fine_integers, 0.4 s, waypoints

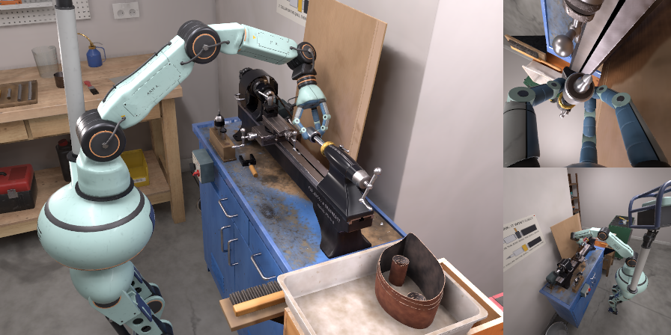R 617 -121 1105, -4 -65 -76, 100 -6 0, 23, tips 0 -42 146, 9 4 146, 0 6 141. Base. Camera -49 -1218 1755, 32 79 -52, 93 -37 0
61668,-12124,110492,18686,17618,-6946,2251,0,-4242,14582,904,384,14617,29,551,14093,0,0,0

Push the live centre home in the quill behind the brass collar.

61385,-14166,110492,18665,17597,-7011,2418,0,-519,13116,-1890,-2062,11788,2306,-1319,11540,-1,76,0
